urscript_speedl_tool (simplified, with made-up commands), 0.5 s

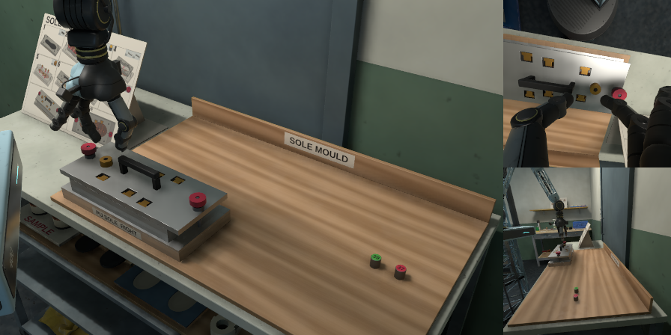R -311 563 977, 1 100 0, -87 1 50, 48, tips 0 -37 176, 30 122 159, 0 34 178, -30 124 157. Base. Camera 729, 0 55 84, 100 0 0

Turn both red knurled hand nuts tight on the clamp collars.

speedl(in_tool([-0.011, 0.067, 0.006, 0.00, 0.01, -1.53]), a=5)
rq_move(175)
set_thumb([0.000, 0.000, 0.000])
set_index([0.000, 0.000, 0.000])
set_middle([0.000, 0.000, 0.000])
set_ring([0.000, 0.000, 0.000])
set_base([0.000, 0.000, 0.000])
